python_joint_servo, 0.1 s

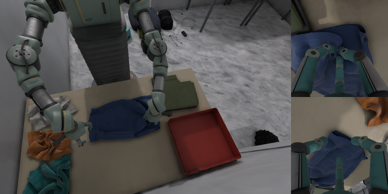R joints 90 17 -115 46 -98 85 2, 656 -207 121, 0 0 -100, -100 0 0, 60, tips 0 -38 147, 33 19 146, -33 19 147. L joints 74 11 -94 33 -118 88 6, 652 185 32, -1 0 -100, 99 17 -1, 5, tips 0 2 146, 11 -9 146, -13 -7 144. Torso joints 407. Base. Camera 885 30 897, -41 16 -90, 28 96 5
right.servo_j([1.566, 0.303, -2.001, 0.808, -1.703, 1.489, 0.033])
right.gripper.move(0.060)
right.move_thumb(0.000, -0.038, 0.147)
right.move_index(0.033, 0.019, 0.146)
right.move_middle(-0.033, 0.019, 0.147)
left.servo_j([1.298, 0.197, -1.632, 0.570, -2.066, 1.528, 0.111])
left.gripper.move(0.005)
left.move_thumb(0.000, 0.002, 0.146)
left.move_index(0.011, -0.009, 0.146)
left.move_middle(-0.013, -0.007, 0.144)
torso.move(0.407)
base.move(0.000, 0.000, 0.000)

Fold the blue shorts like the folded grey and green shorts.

right.move_thumb(0.000, -0.037, 0.147)
right.move_index(0.033, 0.019, 0.147)
left.servo_j([1.300, 0.213, -1.634, 0.605, -2.071, 1.529, 0.130])
left.gripper.move(0.024)
left.move_thumb(0.000, -0.022, 0.128)
left.move_index(-0.019, 0.011, 0.121)
left.move_middle(0.014, 0.008, 0.124)
